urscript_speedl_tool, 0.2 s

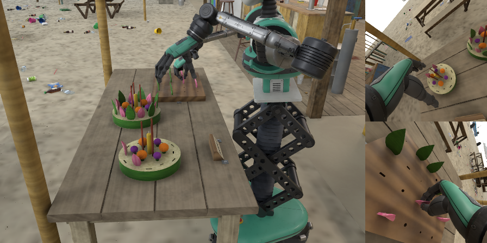R 2 574 1695, 16 95 27, -98 18 -6, 2, tips 15 37 124, 24 55 126, 6 54 125, -10 40 61, -21 40 55. L -19 331 986, 0 100 0, 98 0 18, 96, tips 15 12 123, 21 -106 124, 4 -106 125, -13 -107 122, -28 -104 102. Base. Camera 612, 0 45 89, 100 0 0

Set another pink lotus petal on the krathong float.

speedl(in_tool([-0.004, -0.002, -0.016, 0.00, 0.00, 0.00]), a=5) # right
rq_move(255) # right
set_thumb([0.000, 0.000, 0.000]) # right
set_index([0.000, 0.000, 0.000]) # right
set_middle([0.000, 0.000, 0.000]) # right
set_ring([0.000, 0.002, -0.006]) # right
set_little([0.000, 0.000, 0.000]) # right
speedl(in_tool([0.000, 0.000, 0.000, 0.00, 0.00, 0.00]), a=5) # left
rq_move(0) # left
set_thumb([0.000, 0.000, 0.000]) # left
set_index([0.000, 0.000, 0.000]) # left
set_middle([0.000, 0.000, 0.000]) # left
set_ring([0.000, 0.000, 0.000]) # left
set_little([0.000, 0.000, 0.000]) # left
set_base([0.000, 0.000, 0.00])
